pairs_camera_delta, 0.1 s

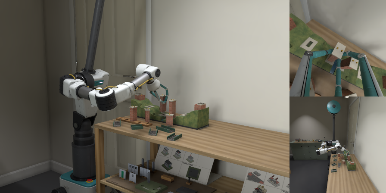R 121 26 2392, 43 59 68, 77 14 -62, 13, tips 0 -22 199, 4 7 196, -6 7 196. Camera 1390, 0 -98 -18

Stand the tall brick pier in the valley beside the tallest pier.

position x=+3 y=+3 z=+0 rotation rx=+0.1 ry=-0.3 rz=-1.1 grip=+10 thumb thumb_x=+0 thumb_y=+37 thumb_z=-15 index index_x=-4 index_y=-26 index_z=-8 middle middle_x=+7 middle_y=-26 middle_z=-9
